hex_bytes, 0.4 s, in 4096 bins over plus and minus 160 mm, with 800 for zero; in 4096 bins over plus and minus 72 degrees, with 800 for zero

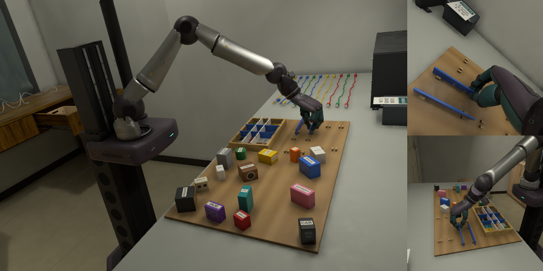R 323 481 1047, 0 100 1, 88 0 -47, 0, tips 15 40 124, 24 54 126, 7 54 125, -9 41 58, -20 38 57. Base. Camera 1300, -7 40 92, 99 17 0

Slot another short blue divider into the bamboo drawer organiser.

75A69B5B38017FF93DFFF800800800800800800800800800800800800800800800800800800
